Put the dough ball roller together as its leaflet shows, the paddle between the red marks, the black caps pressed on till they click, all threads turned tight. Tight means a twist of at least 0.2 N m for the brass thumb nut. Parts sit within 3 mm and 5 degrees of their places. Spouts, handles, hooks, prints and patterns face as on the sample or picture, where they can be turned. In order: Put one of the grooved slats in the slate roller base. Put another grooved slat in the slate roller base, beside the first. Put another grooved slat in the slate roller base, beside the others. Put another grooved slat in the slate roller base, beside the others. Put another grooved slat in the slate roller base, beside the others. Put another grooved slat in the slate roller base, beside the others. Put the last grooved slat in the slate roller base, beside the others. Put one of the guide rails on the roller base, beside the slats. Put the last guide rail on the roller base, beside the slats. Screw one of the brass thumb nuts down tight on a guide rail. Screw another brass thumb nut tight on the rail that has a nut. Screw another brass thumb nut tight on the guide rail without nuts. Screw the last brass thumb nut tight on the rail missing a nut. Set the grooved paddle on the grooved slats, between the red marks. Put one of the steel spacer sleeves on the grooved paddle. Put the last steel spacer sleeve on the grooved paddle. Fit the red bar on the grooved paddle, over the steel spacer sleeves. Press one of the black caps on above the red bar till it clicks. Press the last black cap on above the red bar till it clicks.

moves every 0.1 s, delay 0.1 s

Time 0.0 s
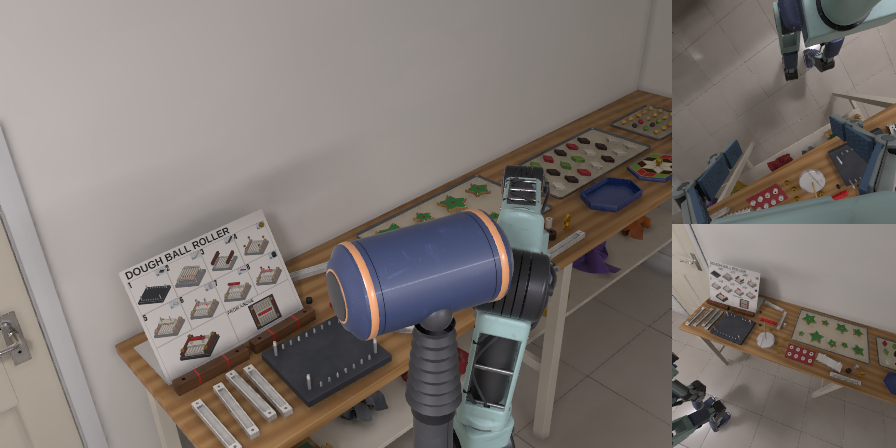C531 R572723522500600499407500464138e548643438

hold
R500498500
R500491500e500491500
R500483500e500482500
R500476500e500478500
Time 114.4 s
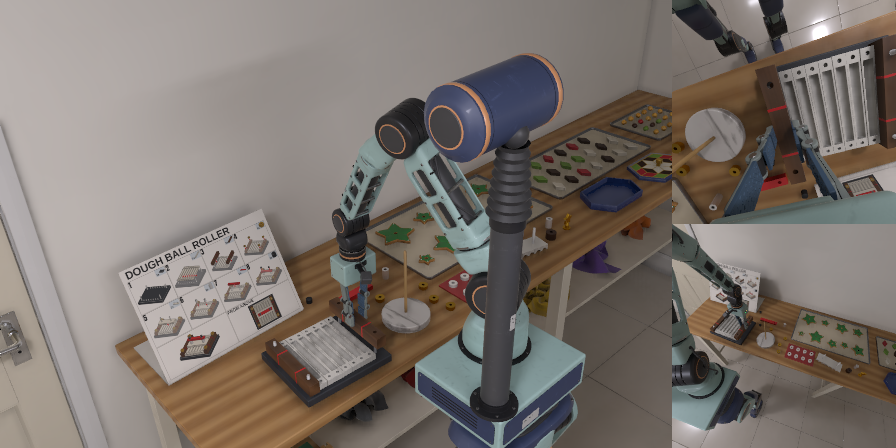C531 R495779593501600500419500442027e524636553

hold
hold
R500502500
R500505500
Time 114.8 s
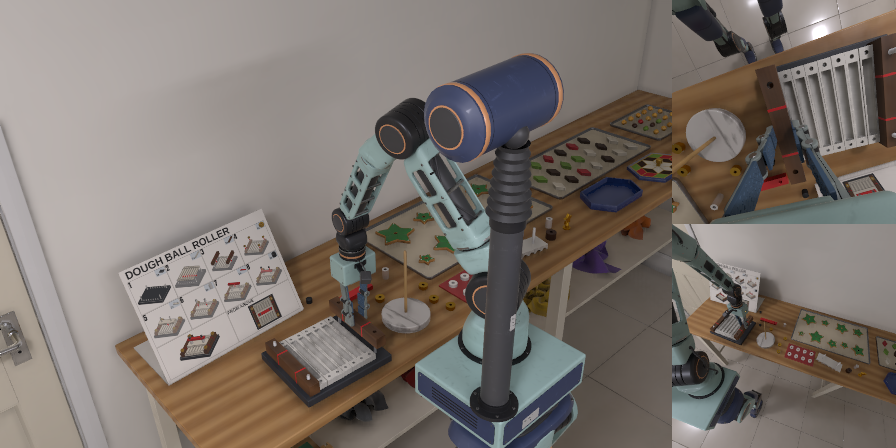C531 R495779593501600500418500442027e524636553

hold
hold
hold
R500509500
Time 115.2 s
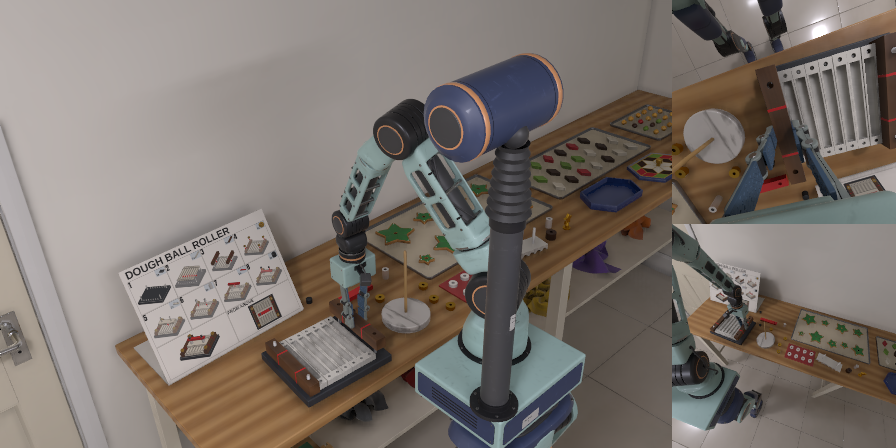C531 R495780593501600500418500442027e523637554

R500518500
R500518501
R500513500
R500513500
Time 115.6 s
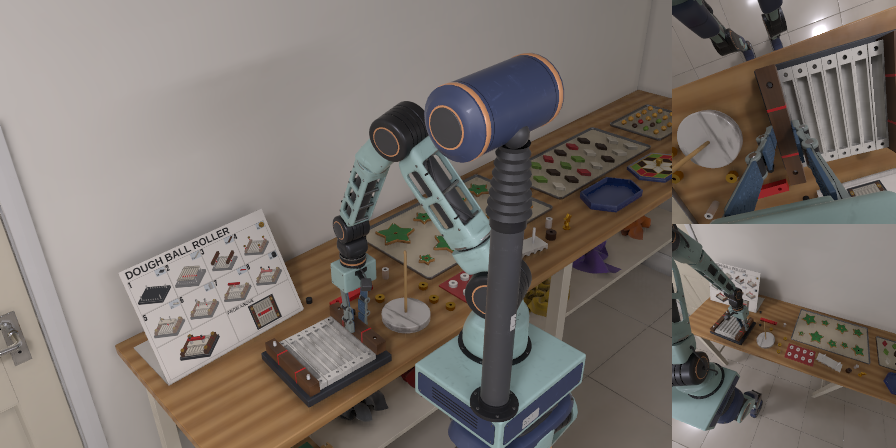C531 R495784593500600499418500442028e521639557

hold
hold
R500509499
R500508499
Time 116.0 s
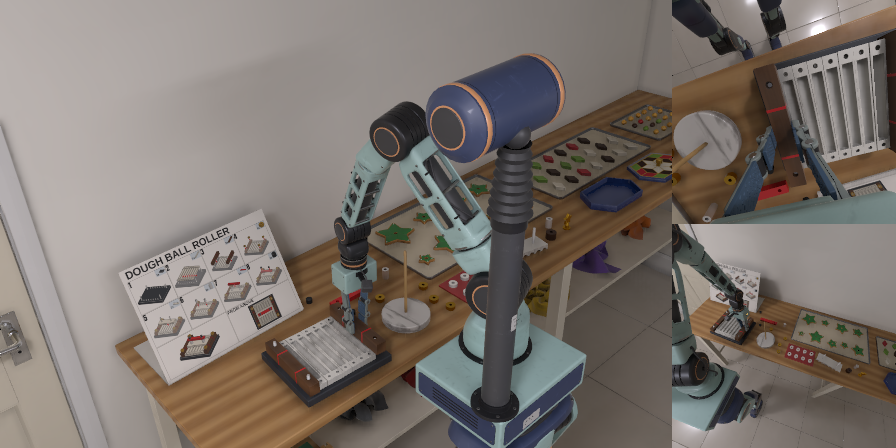C531 R495785593499600499418499442027e521639558

R500505499
R500501499
R500500499
hold
hold
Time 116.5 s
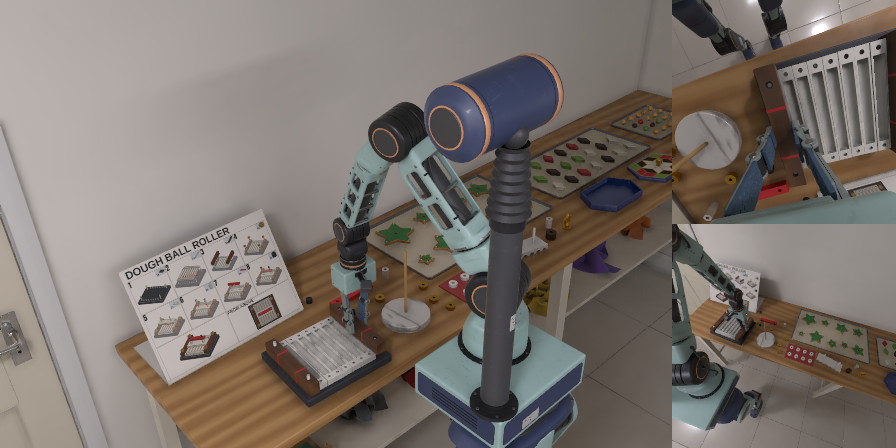C531 R495785593500600500418500442027e521639557

R500500500
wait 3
R501499501
R501498501499499500500
hold
R501499501500500500500
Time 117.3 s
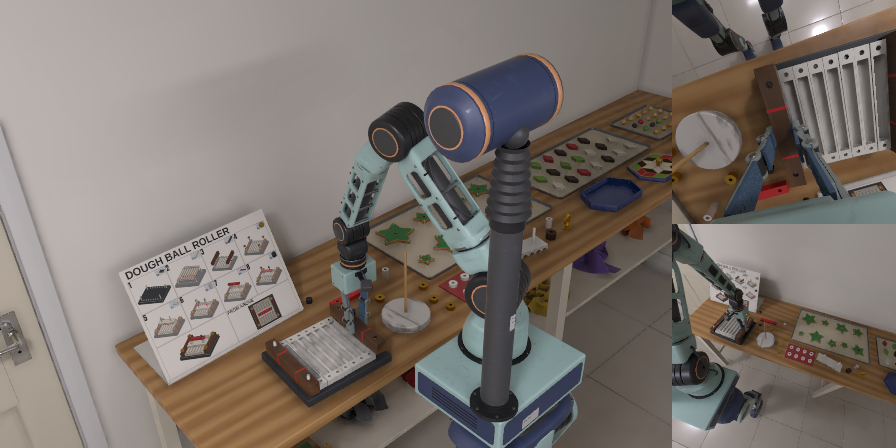C531 R495785593500600499419500442027e521639557

hold
hold
R501504501
R501509501
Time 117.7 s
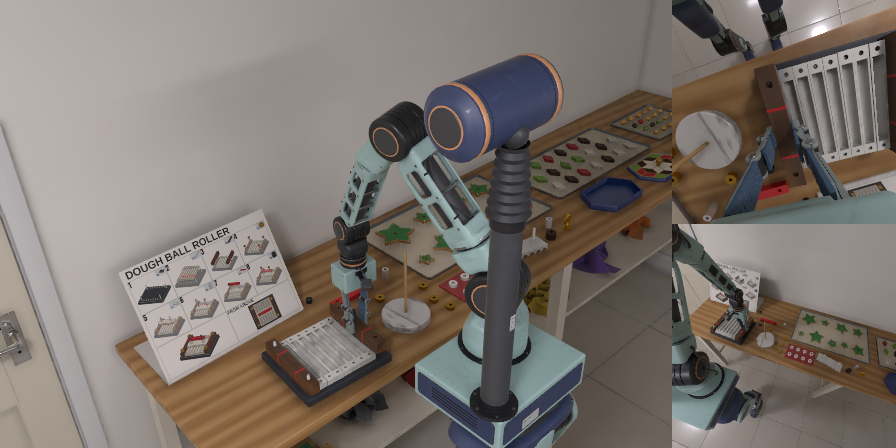C531 R495785593500600499419500442027e521639557

R501510501
R501508501
hold
hold
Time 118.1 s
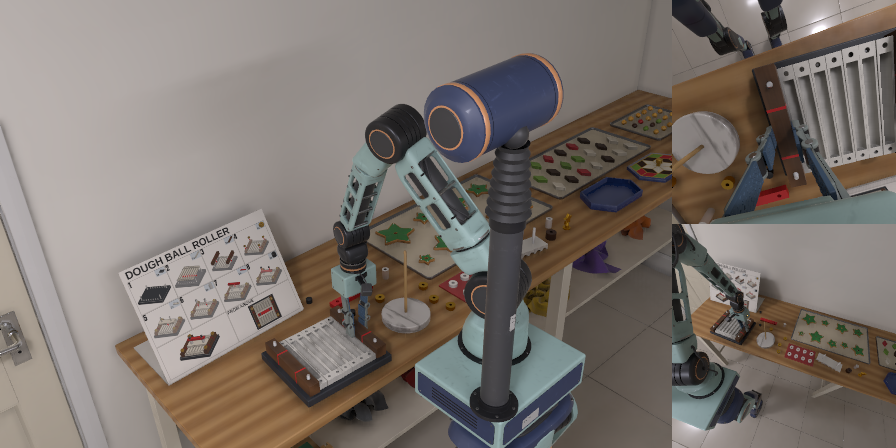C531 R495788594500600499419500442027e519641559

R501502500500500499510
hold
hold
hold
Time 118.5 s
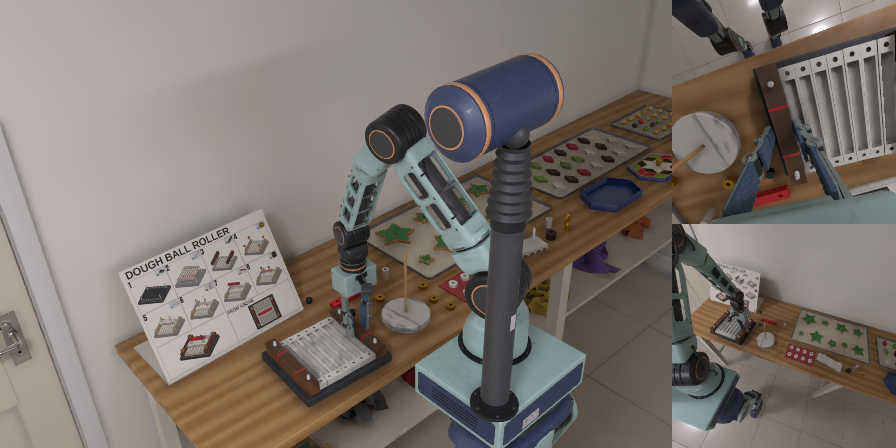C531 R496788594501600499418500442037e519641559

hold
hold
R500493500
R500482500
R501471505500498500500
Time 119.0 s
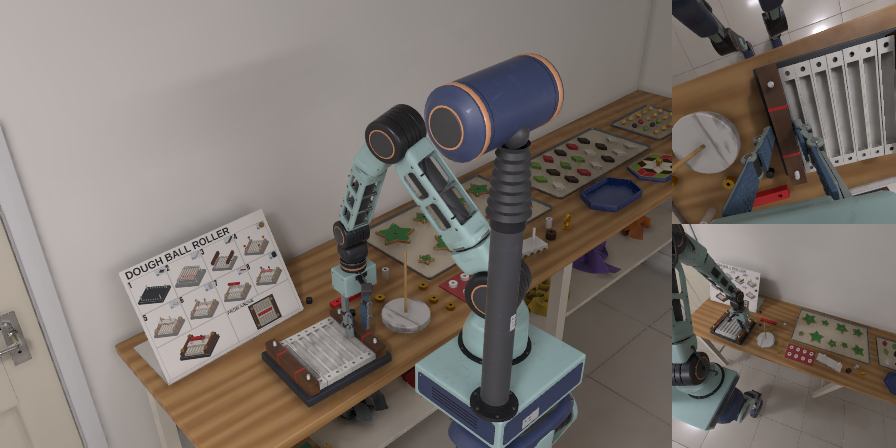C531 R496787594501600499418500442037e520641558

R502465512500495500500
R502467523500492500500
R502475531500490500500
R502485531500489500500
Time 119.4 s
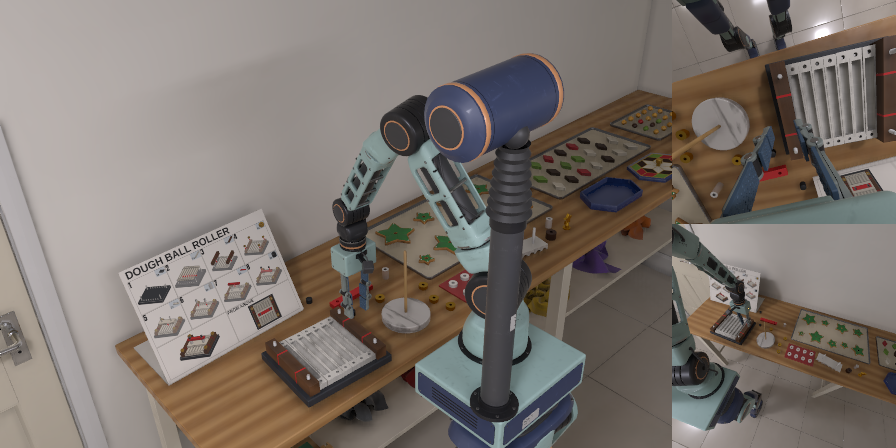C531 R496773599501600499423500437038e527635555

R503491529500489500500
R510495533501486500500
R519497540501482500500
R531501543501478500500
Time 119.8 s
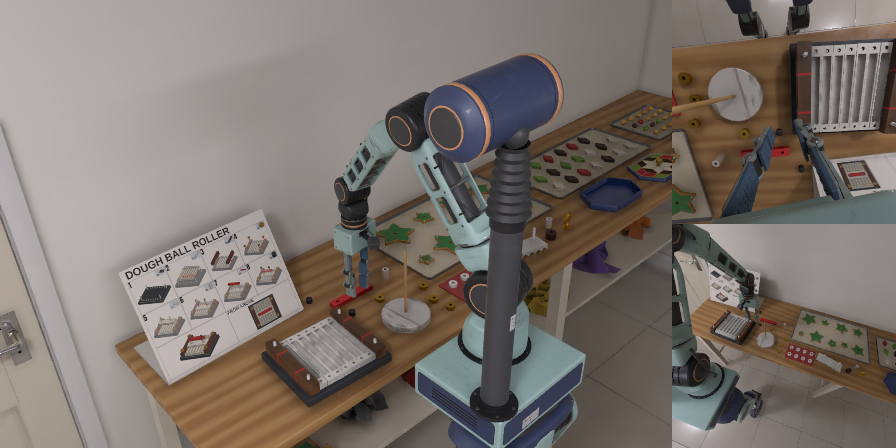C531 R498769613501600499435500424038e530636560

R539505541501476500500
R541506534501477500500
R536506526501481500503e514505518
R530506519501485500500e510505513
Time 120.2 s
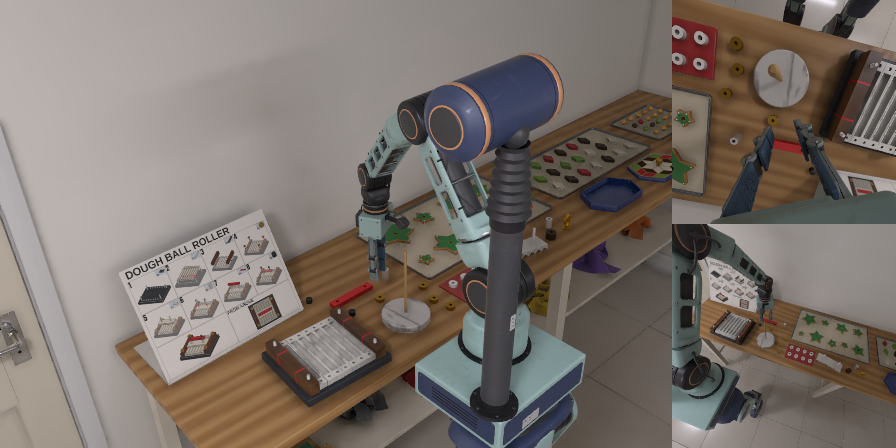C531 R513770630500600500464500407038e536638572

R526507516501487500500e511504512
R530509517501485500500
R538513521500482499500
R542519523500481499500
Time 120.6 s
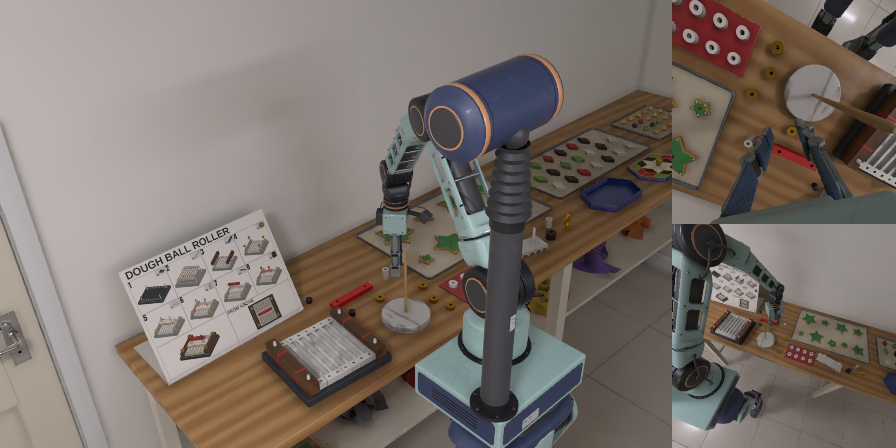C531 R525773638500600500486500401041e542640578

R540524522500481500500
R531527517501485500500
R520526511501490500500
R510522506
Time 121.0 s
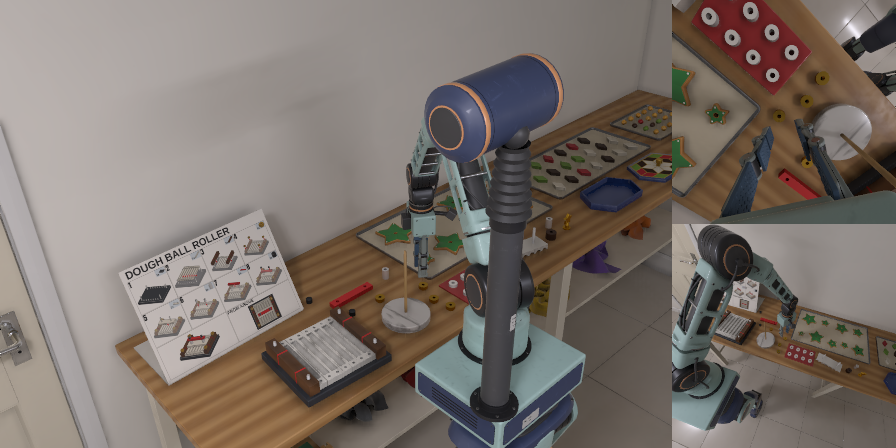C531 R542783647500600500513500401041e551647589

R504515502
R501507501
R500502500500499500500
hold
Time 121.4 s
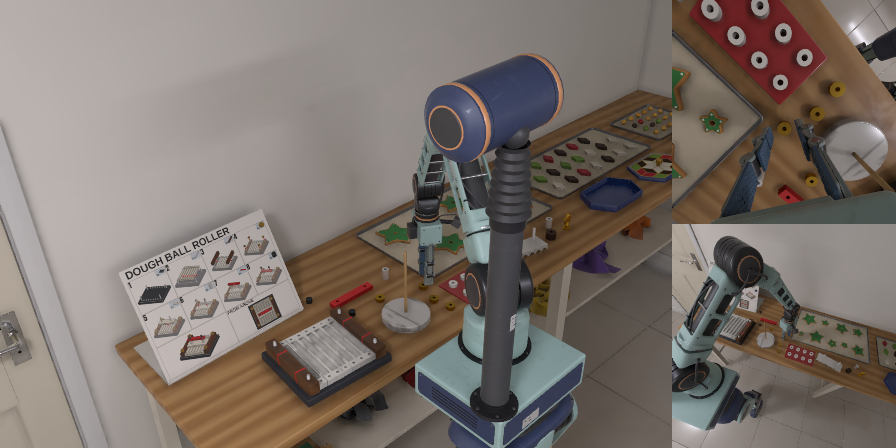C531 R544790648500600500517500401041e552651594

R499500500500500500500
hold
hold
hold
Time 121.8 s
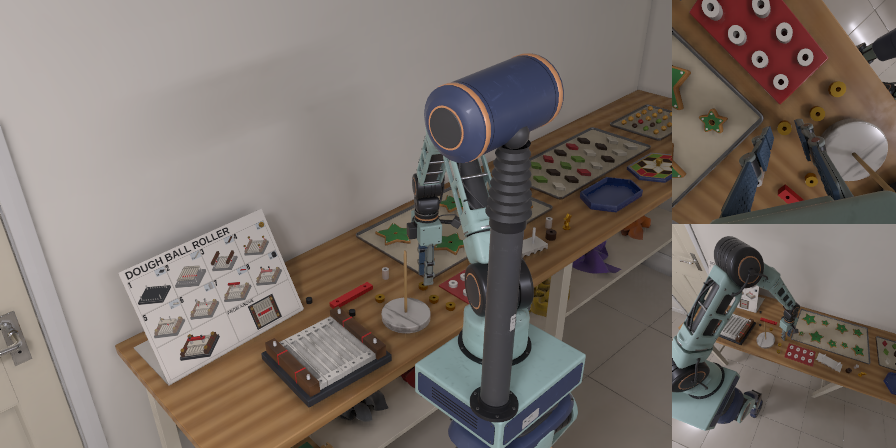C531 R544790648500600500517500402041e552651594

R497506500
R494512499500500499500
R495515500
R498513501
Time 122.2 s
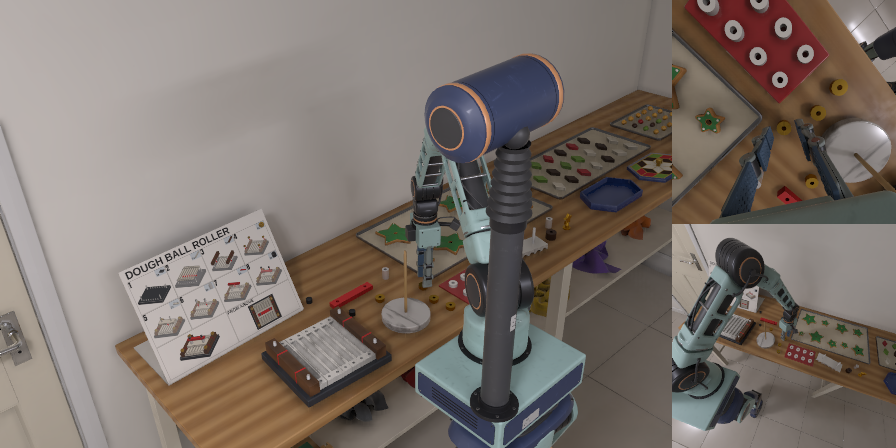C531 R543792648500600500517500402041e551653595

R500511500
R499509500
R499506499
hold
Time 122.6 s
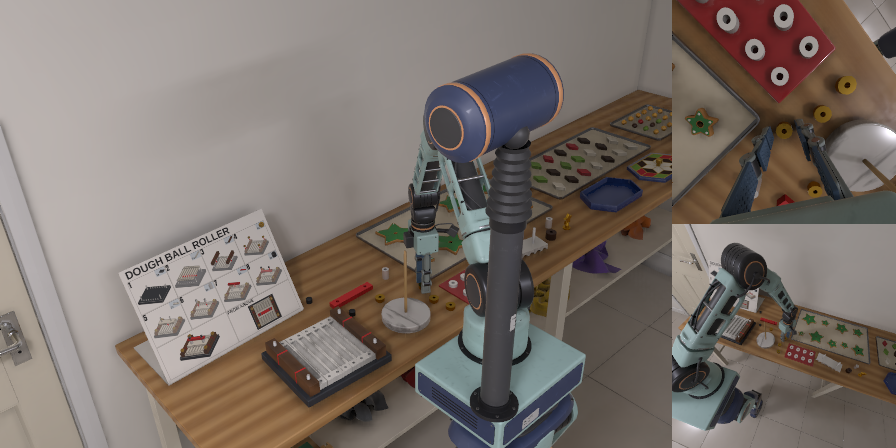C531 R542797648501600500517500402041e550656597

hold
hold
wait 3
R500500500500500500473
hold
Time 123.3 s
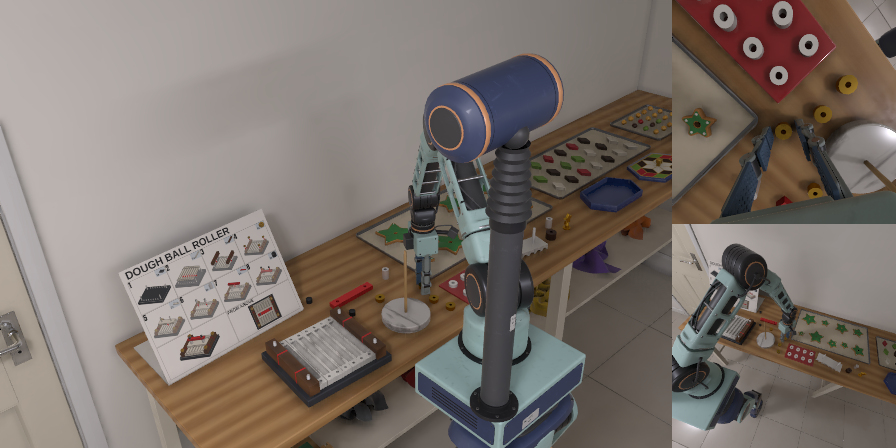C531 R542798648501600500517500402041e550656597

hold
hold
hold
hold
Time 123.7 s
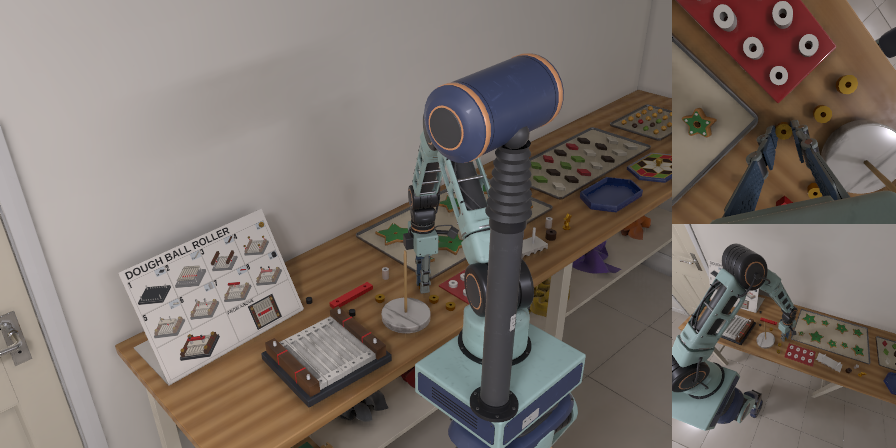C531 R542798648501600500517500402026e550656597

hold
hold
R500487500
R500473500
R497458500500498500500
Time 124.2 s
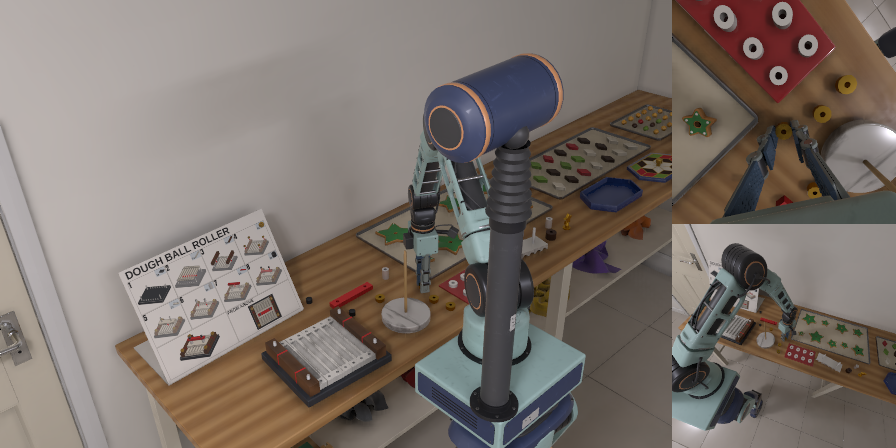C531 R542796648501600500517500402026e550655597

R492453498500495500500
R480459497500489500500
R470473495500484500500
R467487496499483500500
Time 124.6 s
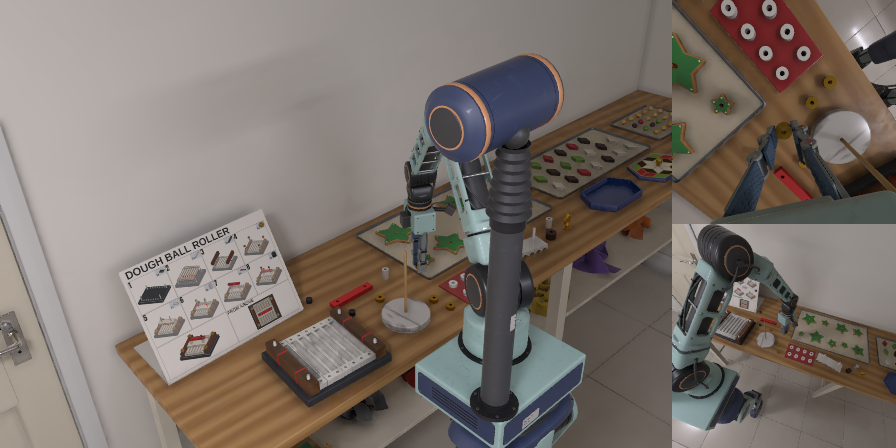C531 R538778647500600501526501403026e551645587

R468495495499483500500
R461500491500477500500e485502497
R451501485501470500500
R442500477501464500500
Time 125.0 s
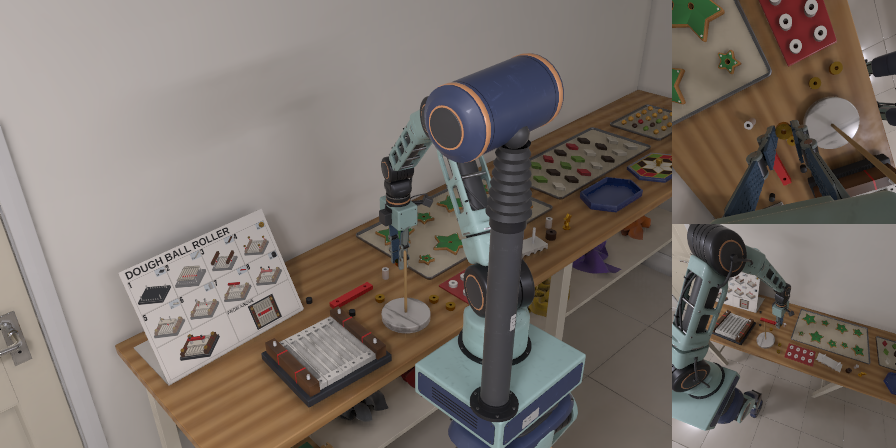C531 R523775645500600500552500415026e546644585

R440499471500461500500
R443500466500460500500
R444500462500459501500
R446500458500459501500
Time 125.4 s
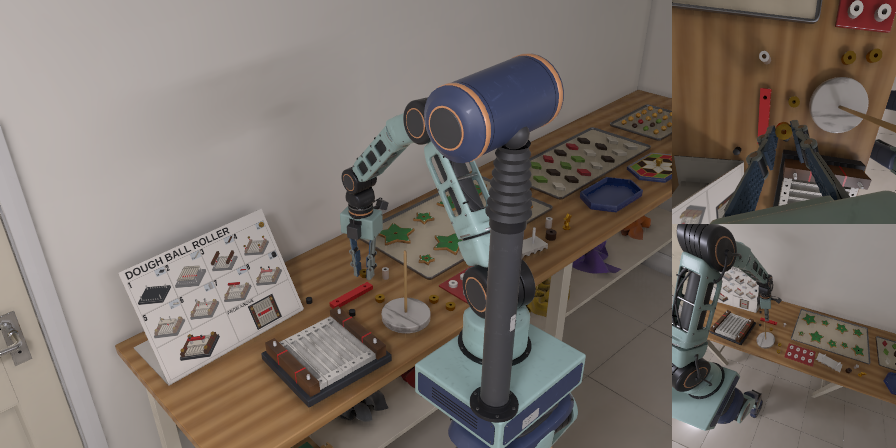C531 R498775633501600501590500457026e539645582

R448500455499459500500
R451500453499460500500
R452500452500460500500
R453500451500460500500e479505491
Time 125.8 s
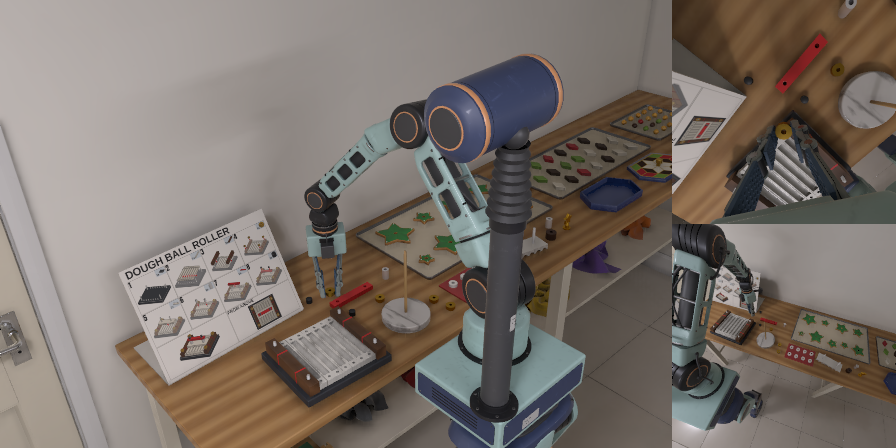C531 R476775613500600500599500517026e532645579

R453500451500460501500e477507492
R455500454500462501500
R459501457499465500500
R466503465499471500500
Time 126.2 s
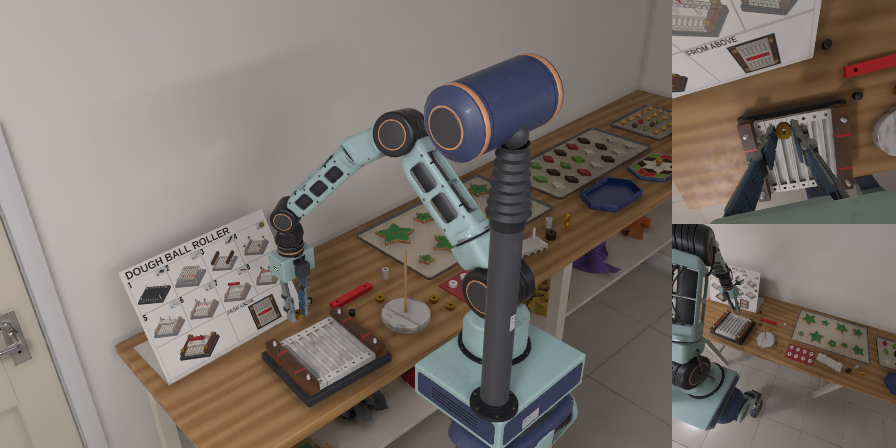C531 R456775592500600500572500570026e522648575

R474506473500478501500
R485509484500487501500
R494511493500494501500
R498508499
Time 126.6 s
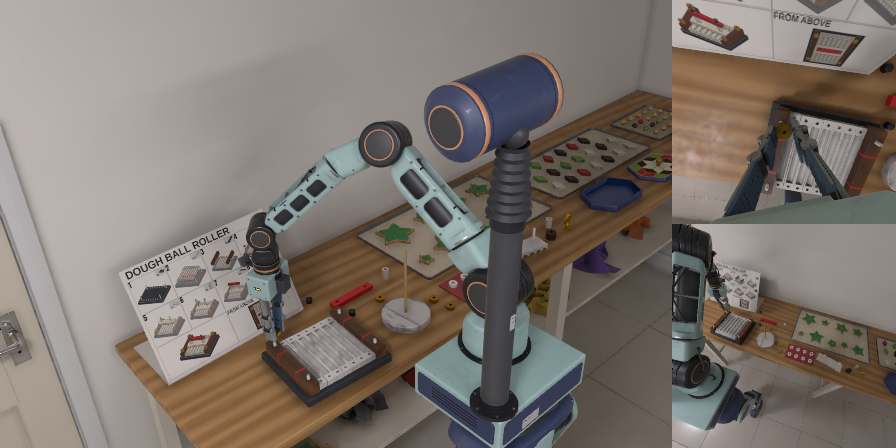C531 R445777580500600500544500590026e515653574

hold
hold
hold
R501500500500500499500
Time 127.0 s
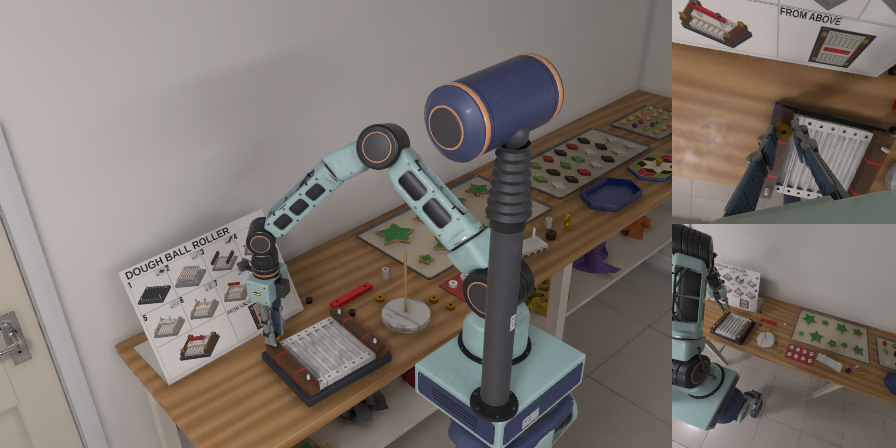C531 R444779580499600500543501590026e514654575

hold
R500500500
hold
hold
R499502500
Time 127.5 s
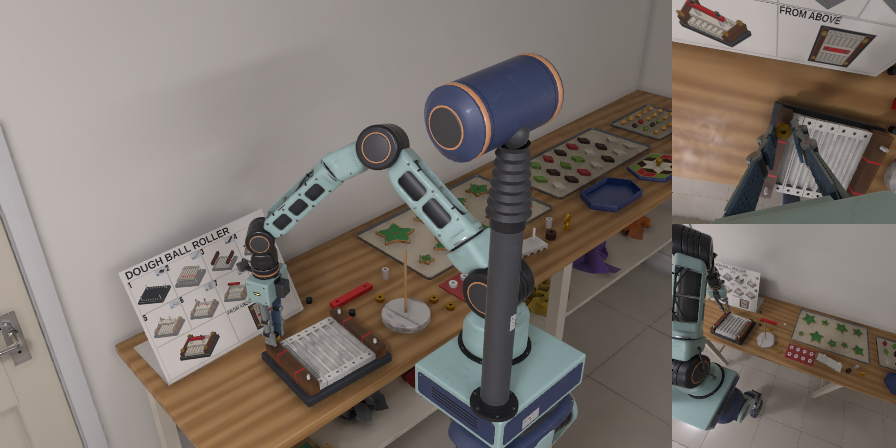C531 R445779580500600500543500590026e514655575

R498504500
R499505500
R500505500
hold
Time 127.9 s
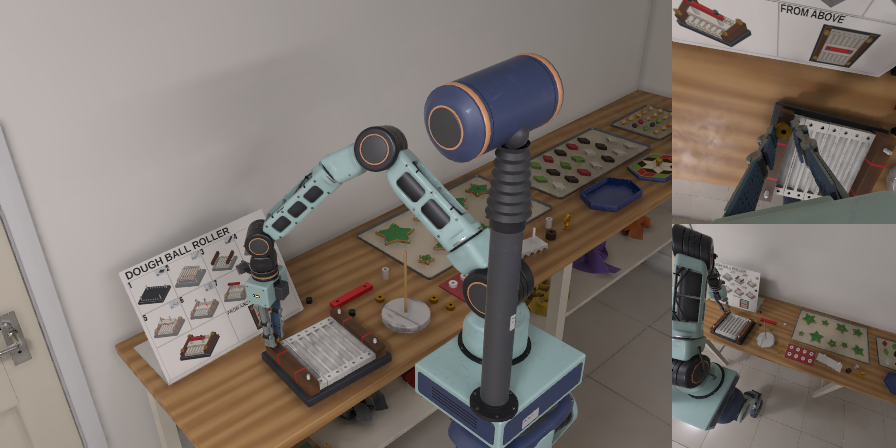C531 R444781580500600500543500590026e513656575

hold
hold
hold
R499502501
R499503501
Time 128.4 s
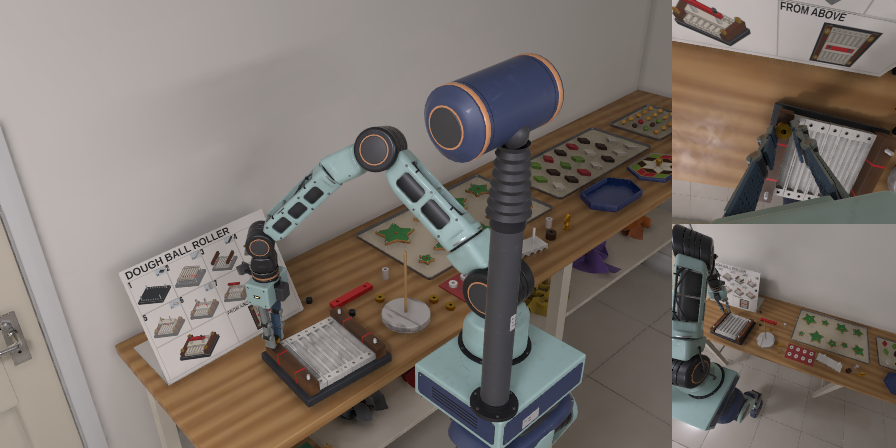C531 R444782580500600500543500590026e513656575

hold
R500501500
hold
hold
R499500501500514500500
